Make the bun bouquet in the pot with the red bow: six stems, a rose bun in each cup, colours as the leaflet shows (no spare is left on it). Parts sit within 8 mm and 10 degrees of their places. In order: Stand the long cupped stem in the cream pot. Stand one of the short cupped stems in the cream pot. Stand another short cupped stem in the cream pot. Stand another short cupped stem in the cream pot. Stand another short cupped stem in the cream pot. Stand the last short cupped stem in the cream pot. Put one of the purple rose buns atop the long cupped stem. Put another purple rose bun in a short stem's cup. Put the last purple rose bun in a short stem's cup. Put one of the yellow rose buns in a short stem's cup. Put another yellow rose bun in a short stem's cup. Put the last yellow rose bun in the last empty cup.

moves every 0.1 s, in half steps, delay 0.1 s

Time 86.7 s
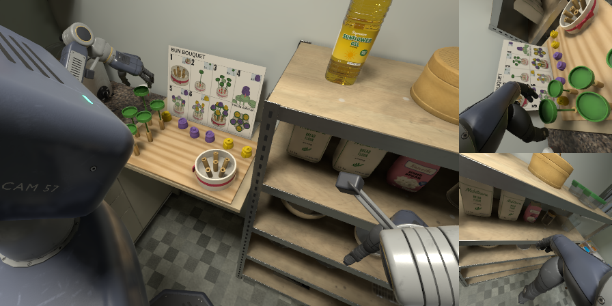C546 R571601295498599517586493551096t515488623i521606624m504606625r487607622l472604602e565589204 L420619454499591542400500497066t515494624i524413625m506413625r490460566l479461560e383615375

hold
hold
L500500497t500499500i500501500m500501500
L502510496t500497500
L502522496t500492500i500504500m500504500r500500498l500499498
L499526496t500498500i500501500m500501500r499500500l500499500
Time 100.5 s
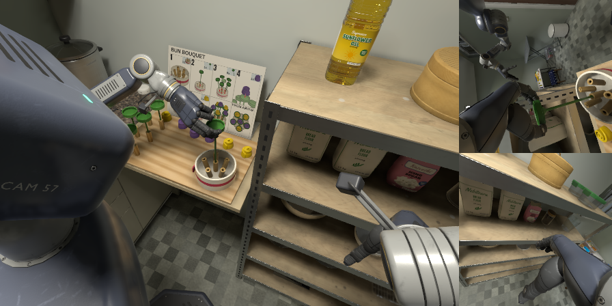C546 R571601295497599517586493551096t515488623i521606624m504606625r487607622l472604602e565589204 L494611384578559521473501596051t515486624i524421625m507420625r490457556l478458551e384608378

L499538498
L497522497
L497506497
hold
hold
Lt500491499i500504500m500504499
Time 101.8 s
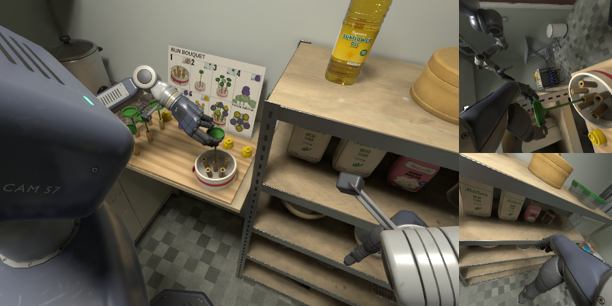C546 R571601295497599517586493551096t515488623i521606624m504606625r487607622l472604602e565589204 L494618384578559521473501596061t515491624i524416626m507415625r490457556l478459551e383613376

L499496498t500502500i500497500m500498500r500501505l500501504
L499480498r500501504l501502504
L497462500500498500500t500502500m500498500r500499505l501501504
L491462502498494501500l501501504e497474505
L482472507496488501500r500499503l500500503e486476493
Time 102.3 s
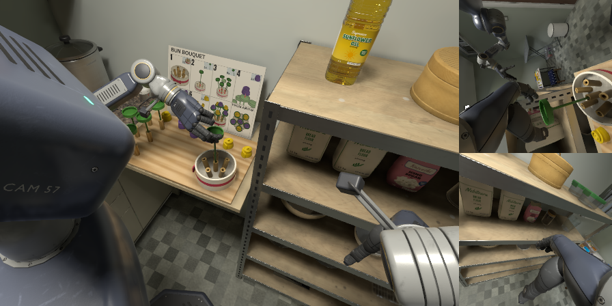C546 R571601295497599517586493551096t515488623i521606624m504606625r487607622l472604602e565589204 L493612385577559523471501596066t515494624i524413626m507413625r490459563l479461558e383609377

L468480515491480502500r500500502e473486478
L457486521488474505500e464490468
L453490525488468505500r500501501e463490460
L453494528487466506500e470504462
L453500528487468506500e483526468
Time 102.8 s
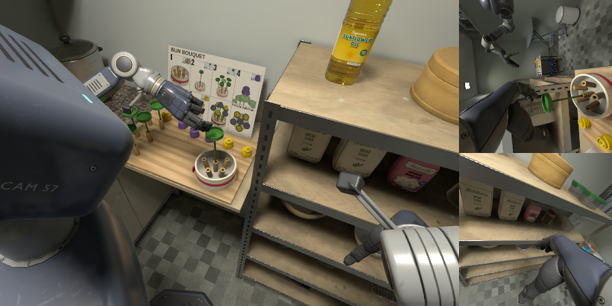C546 R571601295497599517586493551096t515488623i521606624m504606625r487607622l472604602e565589204 L484609391569565533450508586066t515494624i524413626m507413625r490459566l478461560e376607370

L453504528487468506500e491538471
L453506528487466506500e494540471
L453510528487466506500e499540474
L453512528488466508500e506542479
L454512526488466508500e510540484
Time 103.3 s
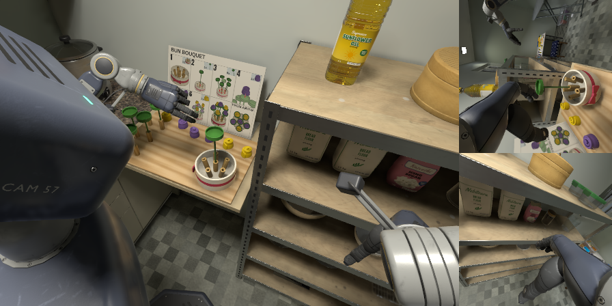C546 R571601295497599517586493551096t515488623i521606624m504606625r487607622l472604602e565589204 L469611400550574545423515562066t515494624i524413626m507413625r490460566l478461560e373619361

L455514528488468508500e514540488
L455514528488468508500e513536491
L455514528487466506500e516532494
L454514529487466506500e519530497
L454512529488466508500e523528502
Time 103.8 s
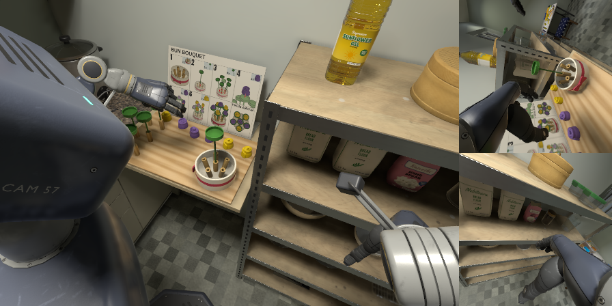C546 R571601295497599517586493551096t515488623i521606624m504606625r487607622l472604602e565589204 L457615408533582548408516536066t515494624i524413626m507413625r490460566l478461560e376627358

L454512529488466508500e524526506
L454514529488468508500e523524509
L455514531488468508500e525520510
L457514529488466508500e527518513
L454516529487466506500e516510510
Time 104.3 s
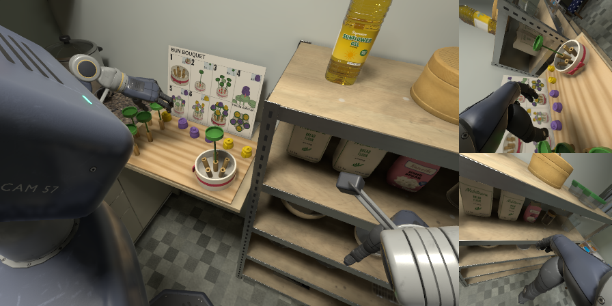C546 R571601295498599517586493551096t515488623i521606624m504606625r487607622l472604602e565589204 L443620417510589544401511500066t515494624i524413626m507413625r490460566l478461560e384635360

L454516529487466506500e501498504
L454516529488466508500
L454518529488468508500
L457520529488468508500
L466524524490474506500
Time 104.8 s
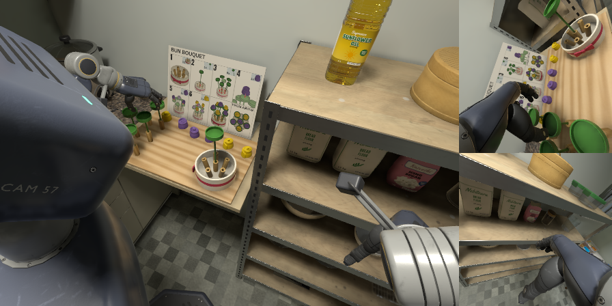C546 R571601295498599517586493551096t515488623i521606624m504606625r487607622l472604602e565589204 L430626426492594532405503468066t515494624i524413626m507413625r490460566l478461560e383634361

L475526517494482505500
L487518506
L494506500500498500500
hold
hold
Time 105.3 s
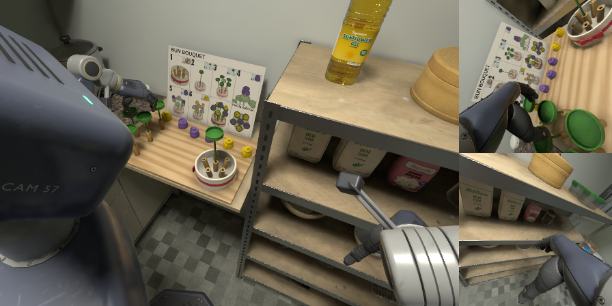C546 R571601295497599517586493551096t515488623i521606624m504606625r487607622l472604602e565589204 L426630428487595528408500460066t515494624i524413626m507413625r490460566l478461560e384635360

hold
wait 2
L502512499t500497500i499501500m500501500
L502526499t501493500i499503500m500504500r500500499l501499499
L502528499t500498500i500501500m500501500r499500500l501500500e522528489
L500524497t500494500i500503500m500504500r500500499l500500499e525528492
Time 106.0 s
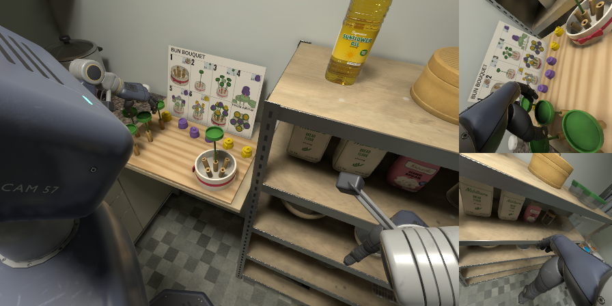C546 R571601295498599517586493551096t515488623i521606624m504606625r487607622l472604602e565589204 L427634428488595528408500460059t515489624i523415626m507415625r490460565l479461559e386639358

L500516497i500506500m500507500r500500501l500500501
L499508498i500511500m500510500
Lt500501500i500505500m500502500
Lt500499500i500499500
Lt501492499i500500499m500501499r500500499l500500499
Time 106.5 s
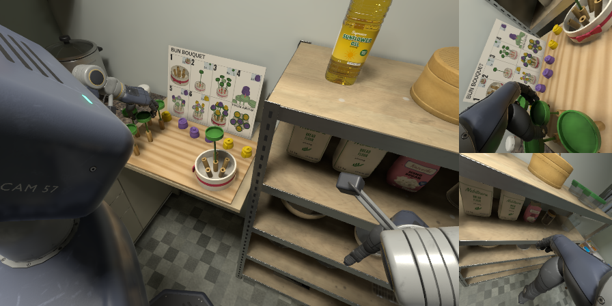C546 R571601295497599517586493551096t515488623i521606624m504606625r487607622l472604602e565589204 L427636428488595528408500460053t515489624i524421626m507421626r490460566l479461560e388641357

L499496498t501487499i500503499m500504499r500500497l500500497
L499480498t501488499i500505500m500506499l501500497
L499462498t500488499i499506500m500507499r500500497
L500450497m499508499r500500497l501499497
L500446497r500500497
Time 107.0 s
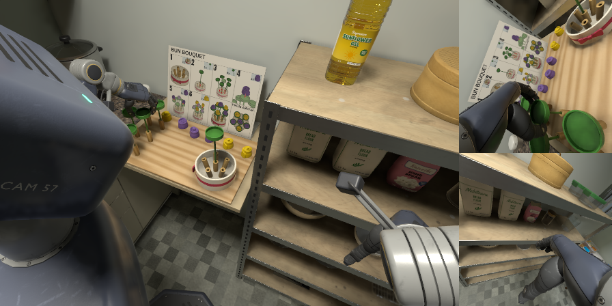C546 R571601295498599517586493551096t515488623i521606624m504606625r487607622l472604602e565589204 L427630428488595528408500460050t515486624i523421626m506420625r490460562l479460556e386637361

L499452498r500500497l500500498
L499462498r500500497l500500498
L500478497
Lr500499498l500499498
L499498498
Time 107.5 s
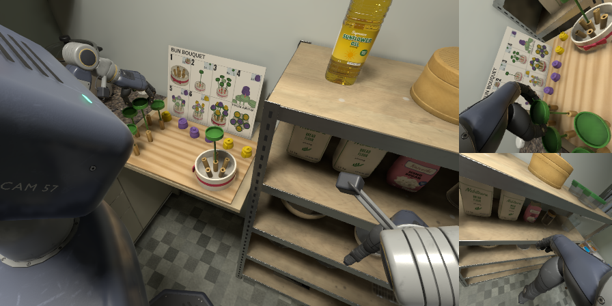C546 R571601295497599517586493551096t515488623i521606624m504606625r487607622l472604602e565589204 L427622428488595528408500460050t515486624i523421626m506421626r490459558l479459552e385631365

hold
L500496497r499499499l500499499
L510488494499502498500
L528476486497506500500
L555466479494512500500r500499499
L579460469493518498500e515464545
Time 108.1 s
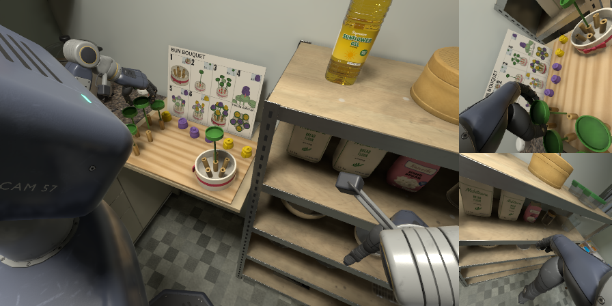C546 R570601295498599517586493551096t515488623i521606624m504606625r487607622l472604602e565589204 L431618426489596527407499463050t515486624i523421626m506421626r490458557l478458551e386628370

L592460466492522497500e511452543
L595464463490522498500e499436538
L596470462490520498500e507436539
L598474460489522496500e520442541
L599478459489522496500e527448540
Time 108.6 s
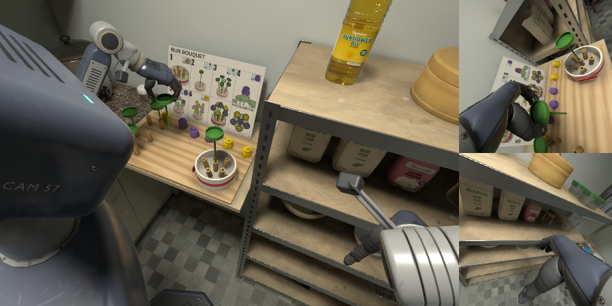C546 R571601295497599517586493551096t515488623i521606624m504606625r487607622l472604602e565589204 L455610418494598521402498480050t515486624i523421626m506421626r490458556l478458551e388615379

L598484460490522498500e545460543
L599492462490522498500e561478543
L599502465489522496500e567492538
L586518474489520494500e559508526
L569534482489518494500
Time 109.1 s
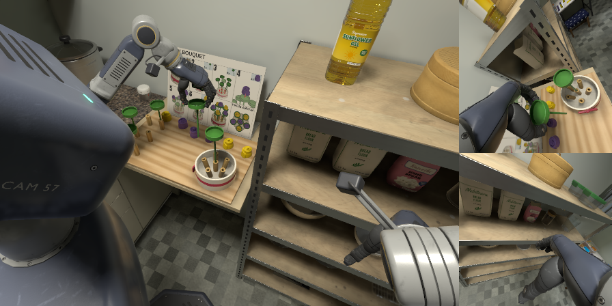C546 R571601295497599517586493551096t515488623i521606624m504606625r487607622l472604602e565589204 L485607407500599510400500504050t515486624i523421626m506421626r490458556l478458551e404606392

L545538488492512494500
L525534492495506497500
L509520495
L500506497
hold
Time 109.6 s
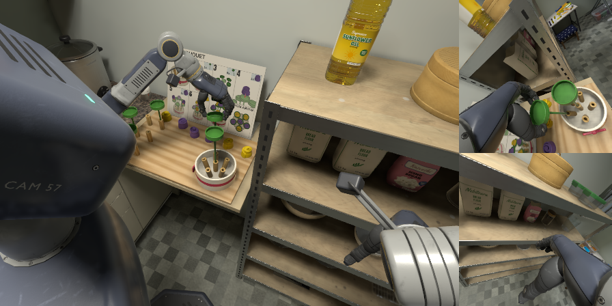C546 R571601295498599517586493551096t515488623i521606624m504606625r487607622l472604602e565589204 L495615404503600504401503512050t515486624i523421626m506421626r490458556l478458551e409612392

hold
hold
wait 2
L500506497
L500514497t499488498m501506498r500499500
L499516496
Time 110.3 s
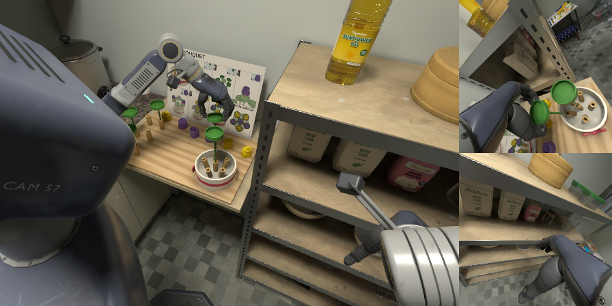C546 R571601295497599517586493551096t515488623i521606624m504606625r487607622l472604602e565589204 L495617404503600504401503511050t515486624i523421626m506421625r490457556l478458551e409613391

L499516496
L499518493
L499520493
L499530490t503488499m500507499
L498536489
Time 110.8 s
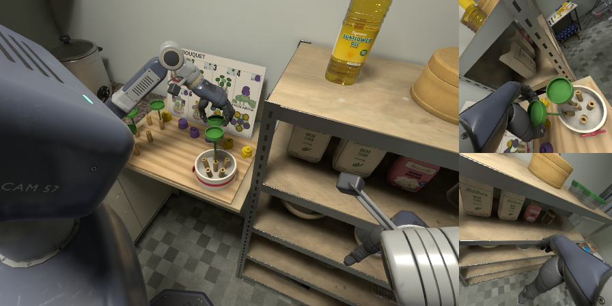C546 R571601295498599517586493551096t515488623i521606624m504606625r487607622l472604602e565589204 L495622403504600505401503511049t513485624i523423625m507420625r490457556l478458551e408617390

L498538489t503488499m500509499e491522487
L499530490t501493499i500506499m499505500e491516489
L499516493
Lt500500501i500502500m500501501
Li501501500m500502500r500500501
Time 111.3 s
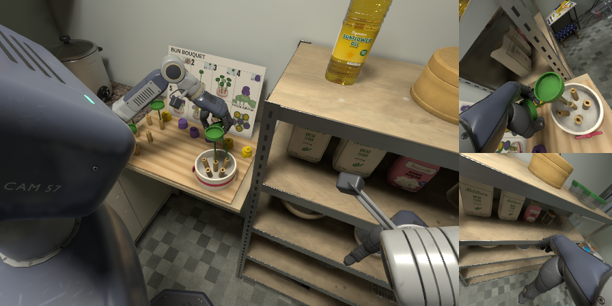C546 R571601295497599517586493551096t515488623i521606624m504606625r487607622l472604602e565589204 L495629401504600505401503511027t516472623i523430624m506430624r490457556l478458551e406621387

Lt500504501i501498500m500498500r500501502l501501502
Lt499508501i501496501m500496501r500503510l501503508
Li500496501
Lr500501506l500501505
Lm500499500
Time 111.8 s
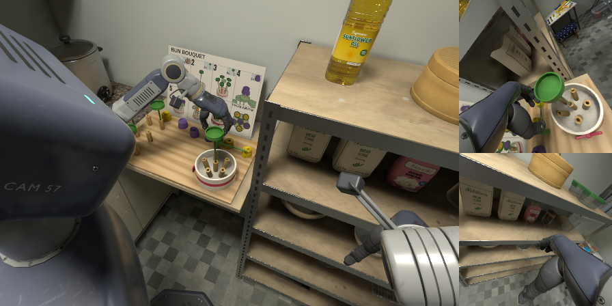C546 R571601295497599517586493551096t515488623i521606624m504606625r487607622l472604602e565589204 L495629401503600505401503511039t515480624i524426625m506426625r490460566l479461559e406621387

hold
hold
hold
L497500500499500498500
L497502503495494494500t500508500i500491500m500491500
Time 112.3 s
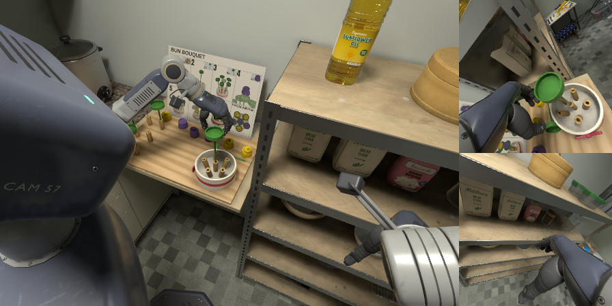C546 R571601295497599517586493551096t515488623i521606624m504606625r487607622l472604602e565589204 L495629401504600504401503511040t515481624i524426625m506426625r490460566l479461559e406621387

L497506508489486491500t500513500i500487500m500487500
L496510511485480486500
L496512511484476485500
L495514512481474484500
L496514514481474484500
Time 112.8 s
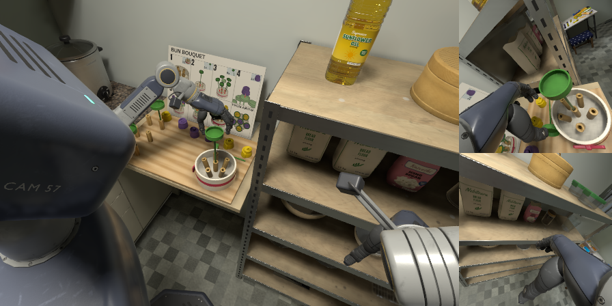C546 R571601295497599517586493551096t515488623i521606624m504606625r487607622l472604602e565589204 L495632404516598492402516491065t514494624i524413625m506413625r490460566l479461559e404630381

L496514514481476484500
L496512511483476483500
L496512511484474485500
L496514511483474486500e494530468
L495514512481476484500e495530467
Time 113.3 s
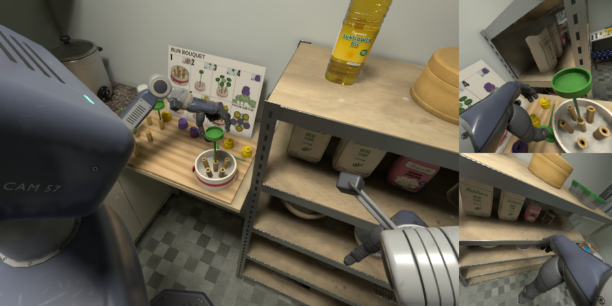C546 R571601295497599517586493551096t515488623i521606624m504606625r487607622l472604602e565589204 L495636407534592481410526464066t515494624i524413625m506413625r490460566l479461559e402640372

L495514512483476483500e500532463
L496514511483474483500
L498514510481474484500
L496516511481476484500
L496516511483476483500
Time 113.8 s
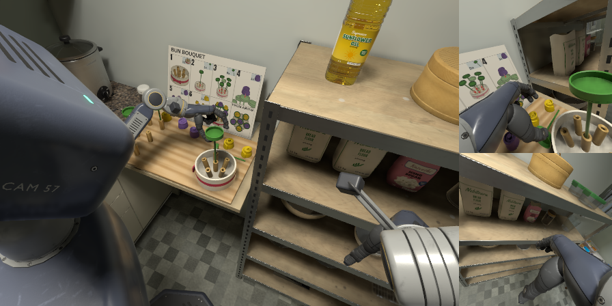C546 R571601295497599517586493551096t515488623i521606624m504606625r487607622l472604602e565589204 L495639411553581476426530440066t515494624i524413625m506413625r490460566l479461559e404649361

L496516511484474485500
L495516510483474486500
L495520510481476484500
L495526510483478483500
L494534508486480483500
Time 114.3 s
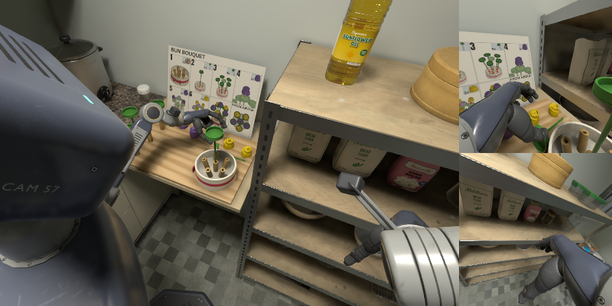C546 R571601295497599517586493551096t515488623i521606624m504606625r487607622l472604602e565589204 L495645414570568478447528420066t515494624i524413625m506413625r490460566l479461559e409657348

L491542505488484484500
L493544504494488487500
L496538501495492491500
L497524500
Le496500498
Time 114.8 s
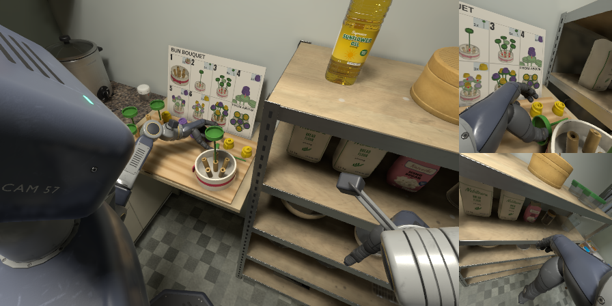C546 R571601295497599517586493551096t515488623i521606624m504606625r487607622l472604602e565589204 L494654415579559481459527413066t515494624i524413625m506413625r490460566l479461559e416663337

Lt501500500
hold
hold
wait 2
L492480499t500491500i500508500m500508500
L487464500t500488500i500512500m500512500
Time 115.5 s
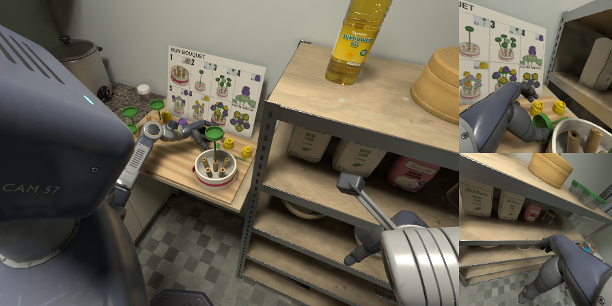C546 R571601295497599517586493551096t515488623i521606624m504606625r487607622l472604602e565589204 L494654415578559481459527413065t515494624i524413626m506413625r490460566l479461559e415662337

L490464501503504503500t500489500i500512500m500512500
L496474498507510508500t500490500i500511500m500512500
L502484496510516512500t500491500i500506500m500505500
L506490495513522515500t499497500i500504500m500504500
L506492495514526517500t499497500
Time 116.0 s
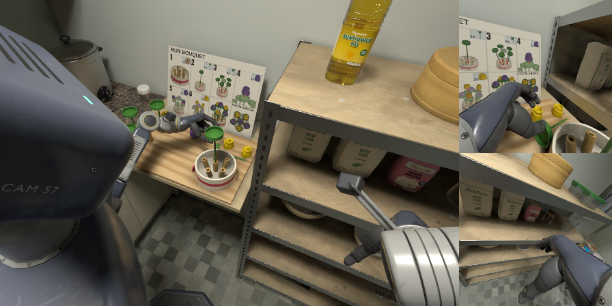C546 R571601295497599517586493551096t515488623i521606624m504606625r487607622l472604602e565589204 L493647415572566477449528419032t515477625i524430626m506430625r490460566l479461559e409658347

L506494495514526517500t500498499i500503499m500503499
L505494496514526517500t500498500i500501500m500501500e478466554
L503494495516526518500
L503496495514526519500
L505496496513526518500
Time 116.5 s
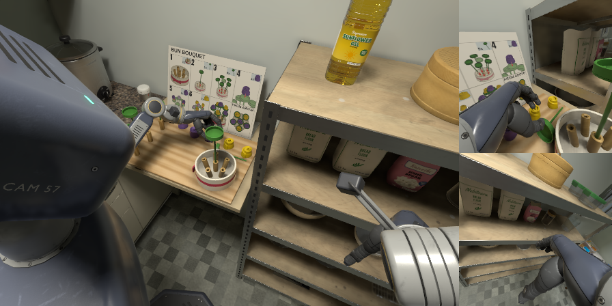C546 R571601295497599517586493551096t515488623i521606624m504606625r487607622l472604602e565589204 L494647414553580472426528439028t515475624i524432626m506432625r490460566l479461559e404649361

L505496496514526517500
L503496495514526517500
L503496495514526517500
L503496495516526518500
L505498493516526518500
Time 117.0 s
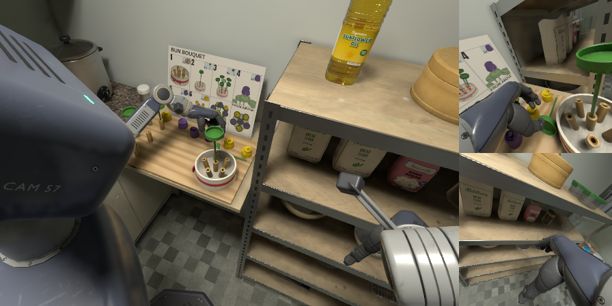C546 R571601295497599517586493551096t515488623i521606624m504606625r487607622l472604602e565589204 L495646413533590472411521460028t515475625i524432626m506432625r490460566l479461559e404642371

L505498493513526518500
L503498495513526518500e510458539
L503498495514528517500
L505498493514528517500
L505498493516526518500
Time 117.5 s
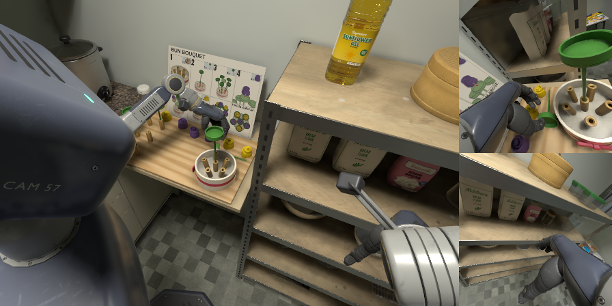C546 R571601295498599517586493551096t515488623i521606624m504606625r487607622l472604602e565589204 L495646412511597480401508487028t515475625i524432626m506432625r490460566l479461559e407631381

L505498493516526518500
L505500493513526518500
L502502493513526518500
L502502493514524517500
L502508493512520514500
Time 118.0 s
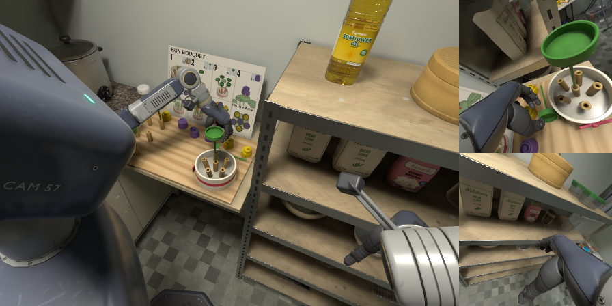C546 R571601295497599517586493551096t515488623i521606624m504606625r487607622l472604602e565589204 L496647411490599493401491513028t515475625i524432626m506432625r490460566l479461559e412623388

L500514494508516509500
L500508497504508505500
hold
hold
hold
